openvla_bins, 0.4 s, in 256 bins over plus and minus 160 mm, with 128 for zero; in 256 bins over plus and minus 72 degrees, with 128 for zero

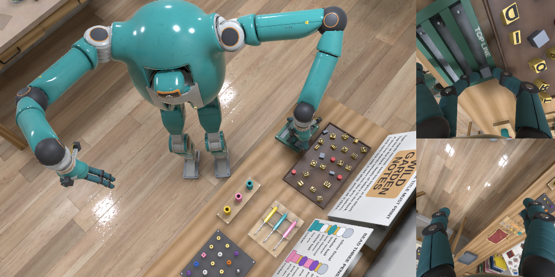R -373 138 1133, 12 45 89, 99 -5 -11, 126, tips 0 -75 146, 12 74 147, -12 74 147. L 357 15 1436, 14 44 89, 38 81 -46, 65, tips 0 21 145, 12 -103 128, -12 -18 147. Base. Camera 1361, -12 -44 -89

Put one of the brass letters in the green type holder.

128 128 128 128 128 128 255 128 128 128 128 128 128 128 128 128 127 125 122 128 128 128 131 128 127 129 128 128 128 128 128 128 128 128 128
